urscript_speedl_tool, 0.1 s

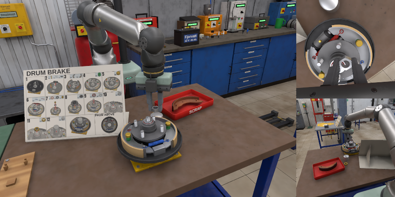R 7 320 574, 1 100 0, 96 -1 -27, 23. Camera 487, -3 44 90, 100 6 0

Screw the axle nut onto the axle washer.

speedl(in_tool([-0.072, -0.064, 0.002, 0.00, 0.01, -0.68]), a=5)
rq_move(255)
